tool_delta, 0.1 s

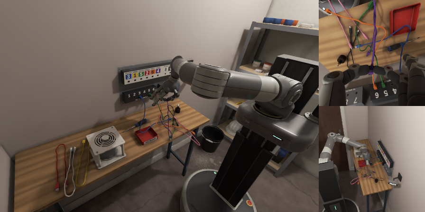R 84 541 900, -18 97 19, -94 -11 -32, 8, tips 0 -18 157, 30 94 177, 0 14 160, -30 94 176. Base. Camera 1562, 4 55 84, 100 -7 0

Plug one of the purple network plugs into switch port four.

R476546510498491476492t500520488i500500500m500469478r500500500 B500500500
